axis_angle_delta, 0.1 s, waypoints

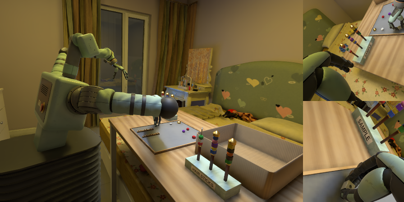R 581 -138 805, 0 0 -100, 92 39 0, 12, tips 12 26 105, 18 50 106, 3 52 106. L 530 241 1077, 0 0 -100, -77 64 0, 81, tips 13 10 103, 18 -89 104, 3 -90 105. Base. Camera -140 -858 1209, 66 71 -23, 74 -67 5

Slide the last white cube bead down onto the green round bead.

right position: 0.0 0.0 0.9; rotation: -0.71 -0.67 -0.22 0.3; gripper: 0.0; thumb: 0.1 1.4 -0.5; index: 0.0 -0.8 -0.3; middle: 0.1 -0.3 -0.2
left position: 0.0 0.0 0.0; rotation: 0.90 -0.44 -0.01 0.1
base: 0.0 0.0 0.0
